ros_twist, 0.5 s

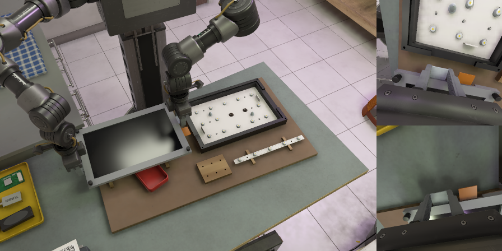R 518 -426 69, 0 1 -100, -100 1 0, 35. L 466 -37 70, -1 1 -100, 100 -1 -1, 35. Base. Camera 1171 -296 1053, -55 22 -81, 39 92 -1

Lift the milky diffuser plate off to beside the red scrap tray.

right_twist: {linear: {x: -0.001, y: -0.008, z: -0.031}, angular: {x: 0.00, y: 0.00, z: 0.00}}
right_gripper: {position: 0.001}
left_twist: {linear: {x: 0.000, y: -0.007, z: -0.032}, angular: {x: 0.00, y: 0.00, z: 0.00}}
left_gripper: {position: 0.000}
cmd_vel: {linear: {x: 0.000, y: 0.000}, angular: {z: 0.000}}
